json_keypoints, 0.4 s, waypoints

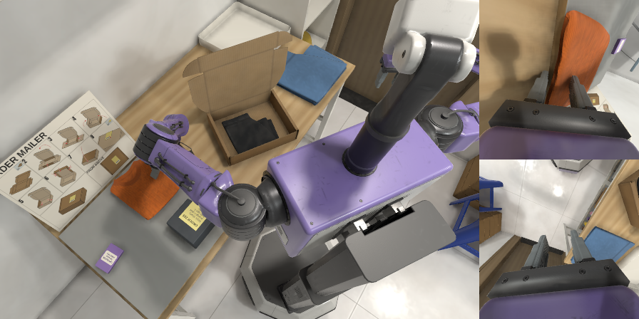R 339 -404 1048, 0 0 -100, 44 90 0, 45. L 470 417 791, -35 59 -73, -37 62 69, 43. Base. Camera -114 325 1867, 42 -17 -89, -40 -92 -1
{"right": {"points": [339.3, -403.5, 1168.2, 324.5, -432.7, 1048.3, 353.2, -374.7, 1048.1]}, "left": {"points": [511.9, 346.0, 877.9, 458.2, 436.6, 812.4, 481.3, 397.4, 769.2]}, "base": [0.0, 0.0, 0.000]}

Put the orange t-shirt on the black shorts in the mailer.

{"right": {"points": [340.0, -403.1, 1168.1, 325.1, -432.2, 1048.2, 353.8, -374.3, 1048.0]}, "left": {"points": [511.9, 344.0, 902.9, 461.5, 430.9, 833.5, 477.5, 403.5, 802.1]}}
